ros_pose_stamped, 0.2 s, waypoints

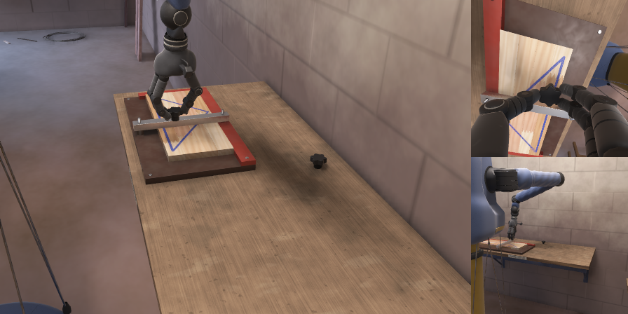R 599 -52 948, -1 12 -99, -100 -2 1, 32, tips 0 -27 176, 15 27 178, -15 26 178. Base. Camera 203 -1236 1475, 39 79 -48, 90 -43 2
pose: {position: {x: 0.5989, y: -0.0521, z: 0.9481}, orientation: {x: -0.713, y: 0.699, z: 0.044, w: 0.038}}
gripper: {position: 0.0316}
thumb: {thumb_x: 0.0000, thumb_y: -0.0274, thumb_z: 0.1757}
index: {index_x: 0.0152, index_y: 0.0274, index_z: 0.1776}
middle: {middle_x: -0.0152, middle_y: 0.0260, middle_z: 0.1780}
base: {forward: 0.0000, left: 0.0000, turn_left: 0.000}

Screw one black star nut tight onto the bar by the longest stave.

pose: {position: {x: 0.5638, y: 0.0015, z: 0.9484}, orientation: {x: -0.757, y: 0.651, z: 0.050, w: 0.032}}
gripper: {position: 0.0167}
thumb: {thumb_x: 0.0000, thumb_y: -0.0023, thumb_z: 0.1657}
index: {index_x: 0.0152, index_y: 0.0064, index_z: 0.1706}
middle: {middle_x: -0.0152, middle_y: 0.0041, middle_z: 0.1708}
